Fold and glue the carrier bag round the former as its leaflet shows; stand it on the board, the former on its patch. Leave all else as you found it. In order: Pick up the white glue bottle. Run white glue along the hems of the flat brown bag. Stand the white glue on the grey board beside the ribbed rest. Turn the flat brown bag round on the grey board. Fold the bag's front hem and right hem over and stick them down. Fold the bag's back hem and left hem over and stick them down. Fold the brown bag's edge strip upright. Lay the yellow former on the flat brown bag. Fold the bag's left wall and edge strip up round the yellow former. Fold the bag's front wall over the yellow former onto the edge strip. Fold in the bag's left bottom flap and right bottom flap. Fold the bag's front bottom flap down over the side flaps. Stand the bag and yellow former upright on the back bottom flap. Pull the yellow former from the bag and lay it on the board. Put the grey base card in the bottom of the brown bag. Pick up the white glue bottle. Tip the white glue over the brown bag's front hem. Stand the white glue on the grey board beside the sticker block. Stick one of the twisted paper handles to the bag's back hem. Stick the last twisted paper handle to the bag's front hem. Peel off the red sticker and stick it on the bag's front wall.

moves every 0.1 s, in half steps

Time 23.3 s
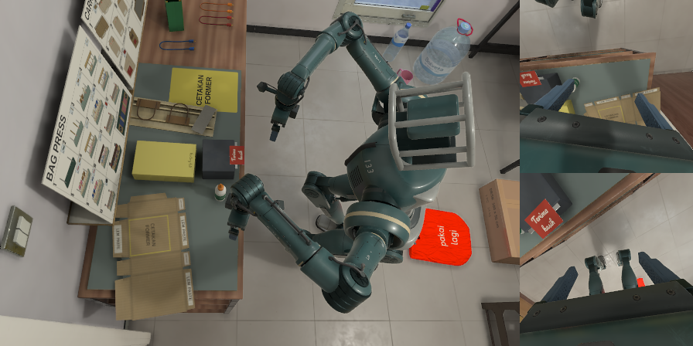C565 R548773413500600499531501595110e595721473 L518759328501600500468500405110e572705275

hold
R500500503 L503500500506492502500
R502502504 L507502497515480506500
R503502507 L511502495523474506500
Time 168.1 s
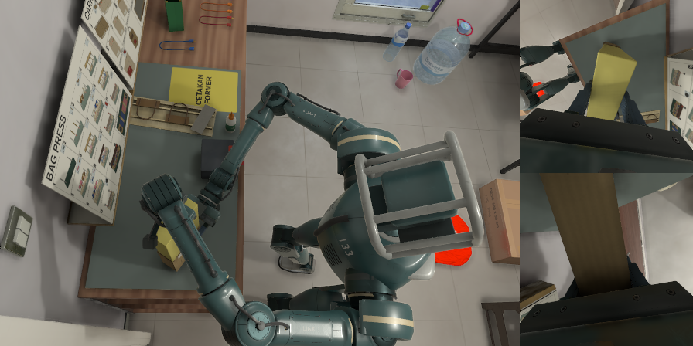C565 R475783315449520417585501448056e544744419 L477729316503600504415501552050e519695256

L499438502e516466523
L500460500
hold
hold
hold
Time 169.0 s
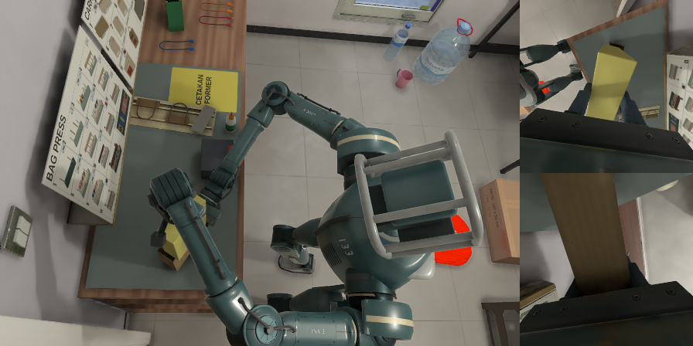C565 R476782316449521417585501448056e544743420 L484720314503600504415500552050e521689254

R501482498 L569478485
R500484500 L568478487e517478455
R499484502498502499500 L568482484e525468454
R482480515490510498500 L559500475506500499500e521484439
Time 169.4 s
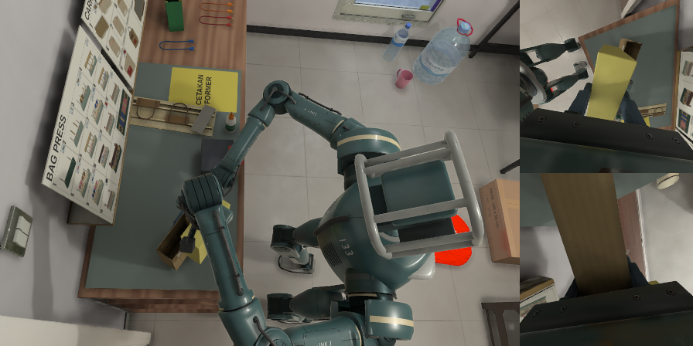C565 R475778316448520417585500447056e545744420 L498717311503600505415500552050e525685244

R472484529479520495500 L547522464512500496500e513508426
R467486533477526494500e516518509 L533538457513500495500
R471490534480528493500e494474505 L527544455512500496500
R471486531486532495500 L519548452510500500500
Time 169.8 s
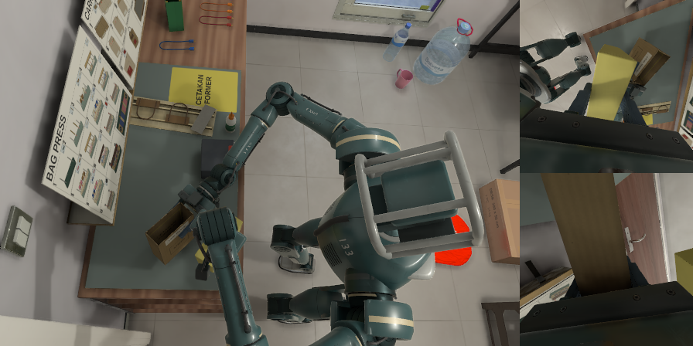C565 R469775323434510426573488433056e548747422 L505725302505599514415496552050e527688229

R483496525487534494500 L512554448508500499500
R490498515492536494500 L505558447
R497502508496538495500 L495558448
R504504501502538494500 L485552455497500500500
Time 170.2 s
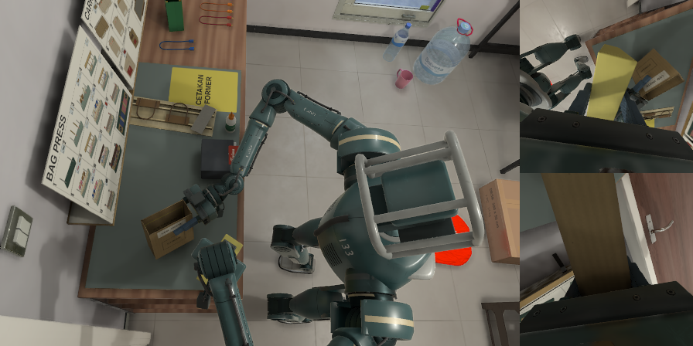C565 R467774325417510445553482417056e544741420 L505737292505598517415495552050e530697215

R512508496506538495500 L478546462496500499500
R519510491511536495500 L473538472493502500500e501512491
R522512486514536498500 L471530479492500501500
R525512481517536497500 L465518490490500503500
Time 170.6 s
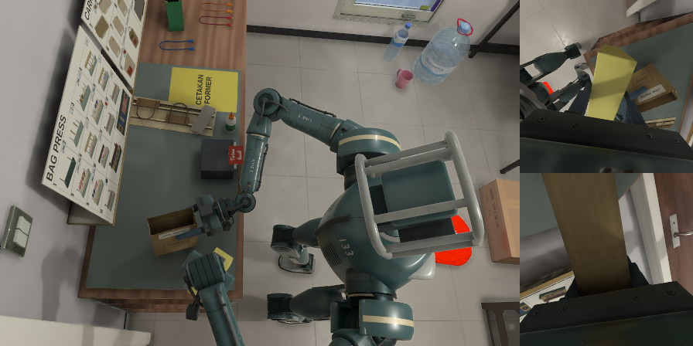C565 R471776323406516469530488405056e538742412 L499745286504599512415498552050e530701213

R529514479518534495500e463516430 L463512496489500502500
R527514482517528497500 L467504501489500502500
R521516488513520499500 L477498506492500501500
R512520494507512500500 L485496507
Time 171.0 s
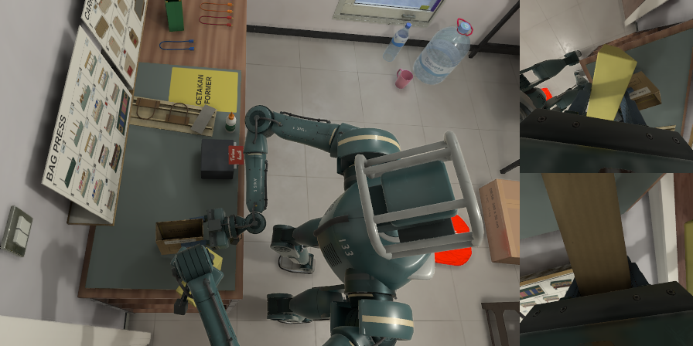C565 R477780319403520488512498401056e532745399 L493746286504600505415501553050e527700218

R505524496503506500500 L493498503499500502500
R501518498
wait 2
R500500500500500500510
hold
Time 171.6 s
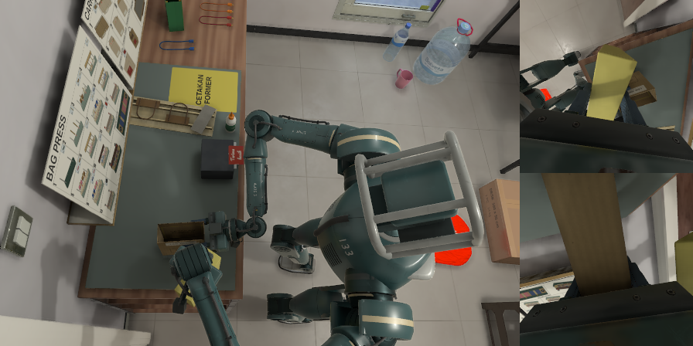C565 R477783319403520490510499401056e532748397 L493746287503600505415500553050e527700219

hold
hold
hold
hold
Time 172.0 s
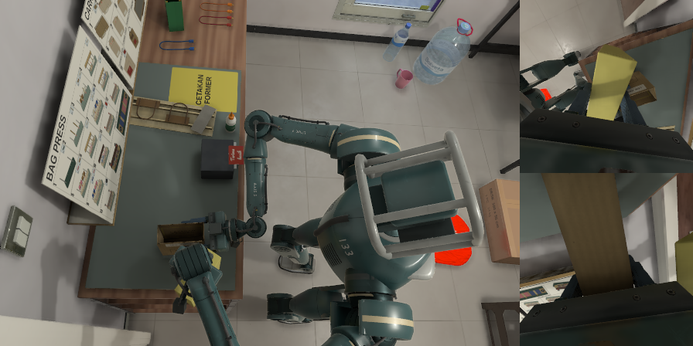C565 R477783319403520490510499401066e532748397 L493746287503600505415500553050e527700219

R500500500500500500508
hold
R500500500500500500508
hold
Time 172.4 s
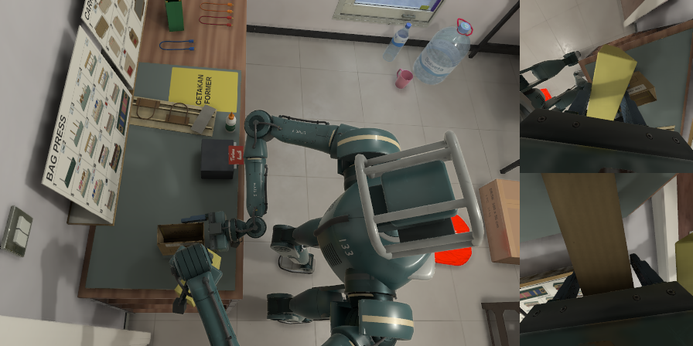C565 R477783319403520490510499401082e532748397 L493746287503600505415500553050e527700219

hold
R520498502
R545494505
R563494508
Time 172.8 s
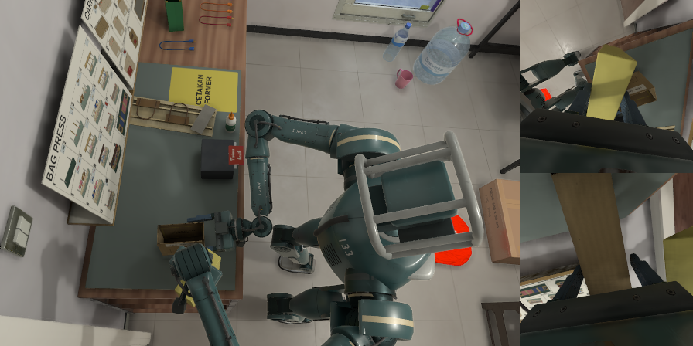C565 R483782319403520489511499401082e532749397 L493746287503600505415500553050e527700219

R568494508
R569494507e505510503
R569494507e503508500
R548494504
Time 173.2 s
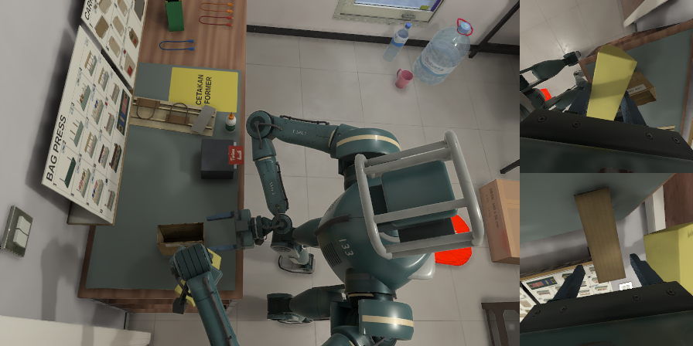C565 R497781321403520489511499401082e533751398 L493746287503600505415500553050e527700219

R520498502
hold
hold
hold
hold
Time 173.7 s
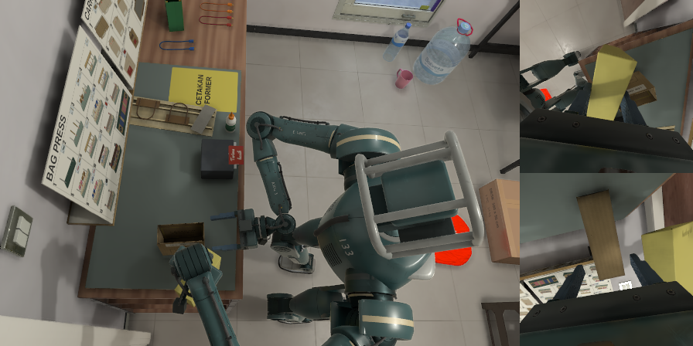C565 R498781321403520490510499401082e534751398 L493746287503600505415500553050e527700219

R500482500 L511486491
R500466500 L522476479
R500464500 L527474475
R500474500 L524484480
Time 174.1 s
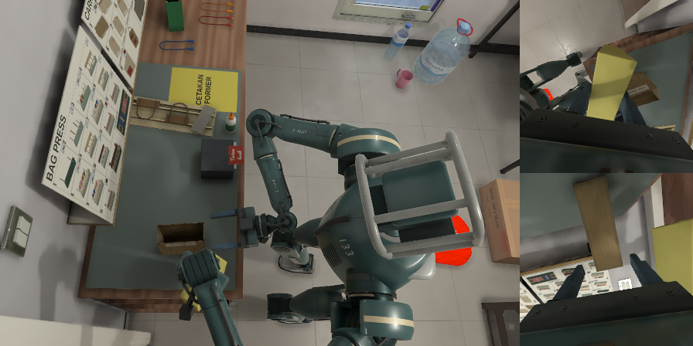C565 R498775321403520490510499401082e533749399 L497742283503600505415500553050e529699215

R500486500 L512492489
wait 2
L500498500
hold
B500499500
B500497501
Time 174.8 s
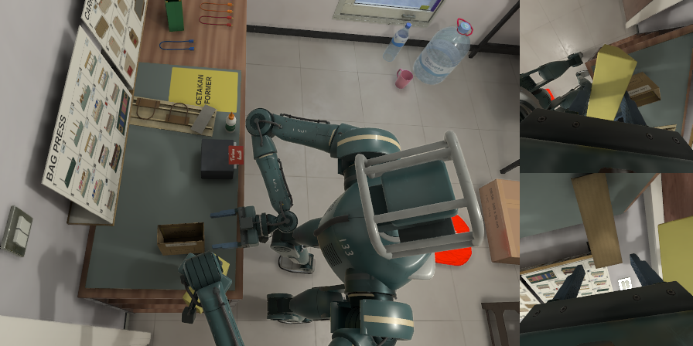C565 R498774321403520490510499401082e533748399 L498741282503600505415500553050e530699214

B499495501
B498494502
B498492502
B498491503
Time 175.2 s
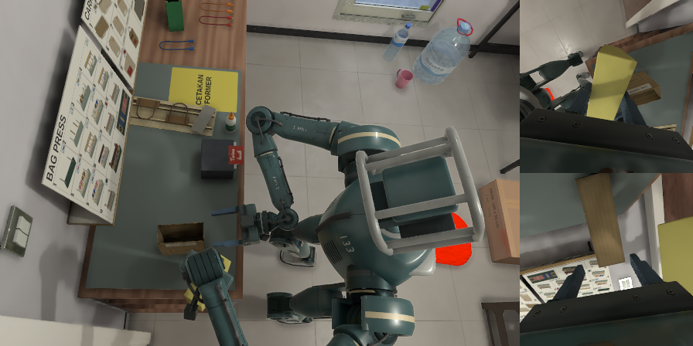C565 R499774323403520489511499401082e533748401 L499741284503600505415500552050e532699216

B498489503
B497487504
B497485504
B497483504
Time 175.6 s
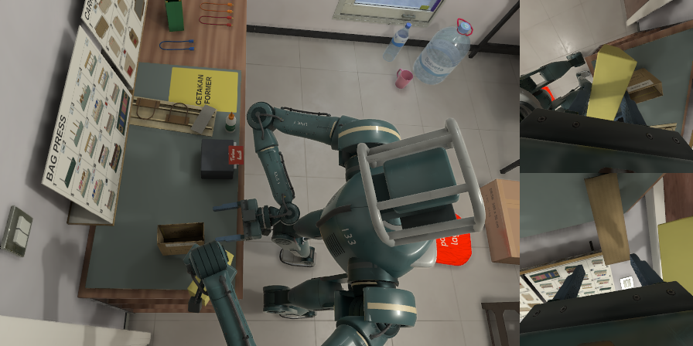C565 R500774327403520488512499401082e534748405 L501741288503600505414500551050e534699220

B497482505
B496480506
B495479506
B495477506
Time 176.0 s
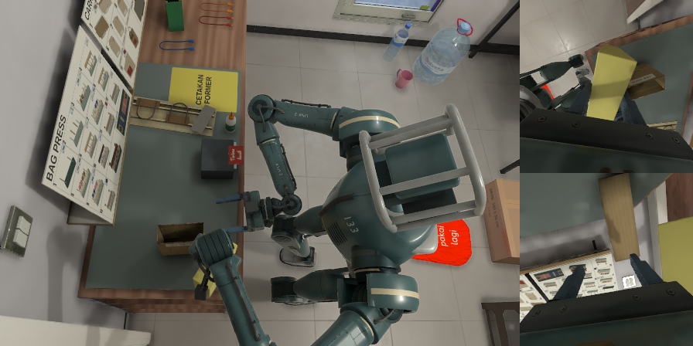C565 R502774333403520487514499401082e534748412 L503741294503600505413500550050e538699227

B495475506
B495474507
B494473508
B494471508
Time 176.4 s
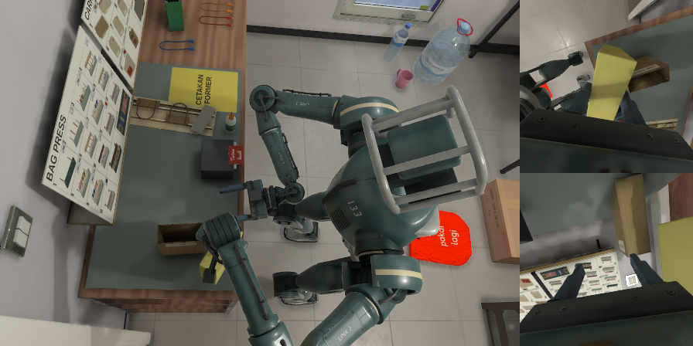C565 R505774342403520485516499401082e535748421 L507741303503600505412500548050e542699236

B494470508
B494469508
B494468509
B493466510
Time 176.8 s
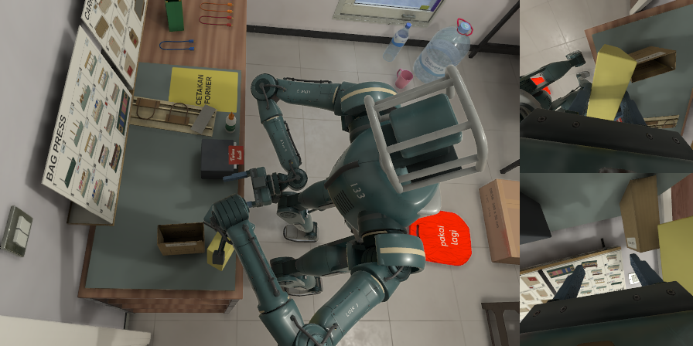C565 R508774352404520482518499402082e536748432 L510741313503600505411500546050e548699247

B493465510
B493464510
B493463510
B492462510
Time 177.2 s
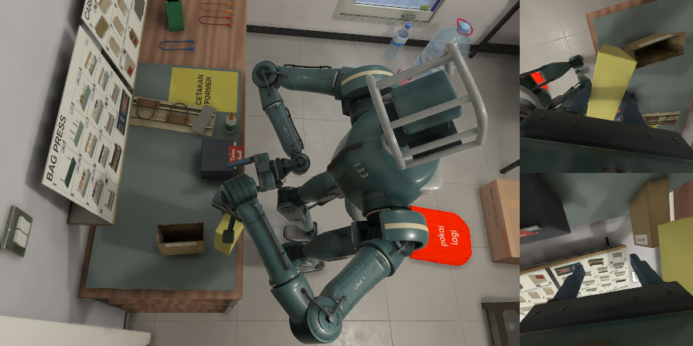C565 R510774363404520479521499402082e537748444 L514741325503600505410500543050e554699260

B492461510
B492461511
B492460511
L500498500 B492460511
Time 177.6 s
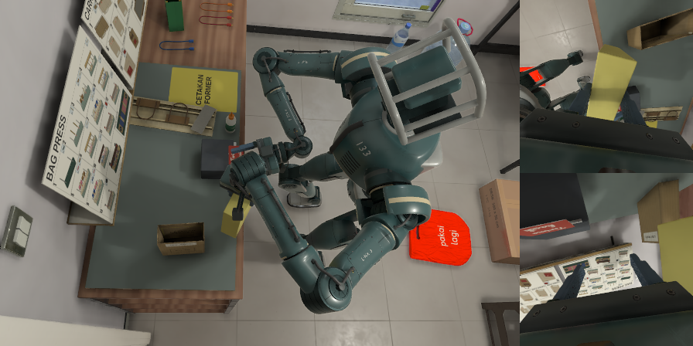C565 R513774377405520477524499403082e537748458 L519742338503600505409500541050e560699275

B492459511
B492458512
B491458512
B491458511
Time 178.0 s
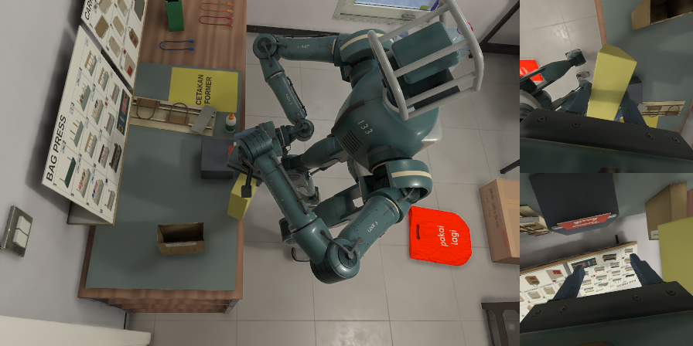C565 R516774390406520473527499404082e537748473 L522741352502600505407500537050e566699290

B492457511
B492457512
B492457512
B491457512
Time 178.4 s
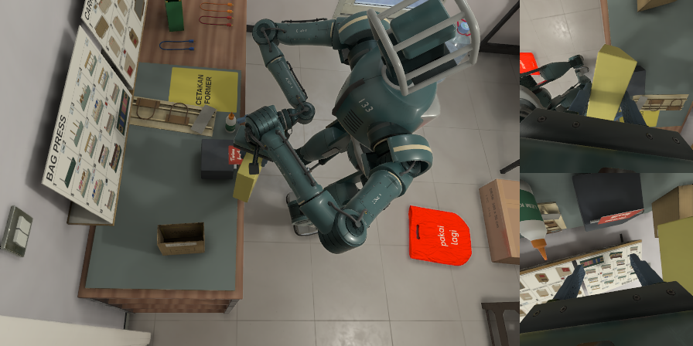C565 R518774405407520470530499405082e536748488 L526741367502600505406500534050e571699306

B491457512
B491457512
B492458511
B492458511
